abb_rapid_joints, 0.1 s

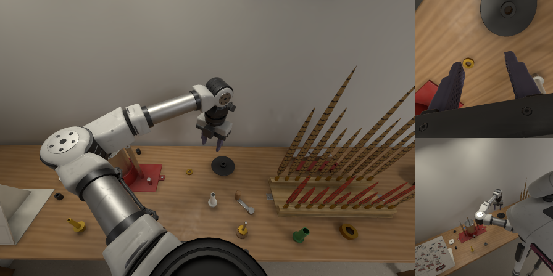R joints -55 96 83 115 85 96 -31, 686 -8 153, 4 7 -100, -50 -86 -8, 50. Torso joints 603. Base. Camera 252 1 618, 71 1 -70, 1 -100 0
MoveAbsJ [-55.1,96.4,83.1,115.4,85.1,96.2,-30.6], vmax, fine, tool0;
g_MoveTo 50.4;
Set_torso [603.3];
Set_base [0.0,0.0,0.0];

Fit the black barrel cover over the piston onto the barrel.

MoveAbsJ [-50.8,93.4,85.8,113.5,86.7,93.5,-24.2], vmax, fine, tool0;
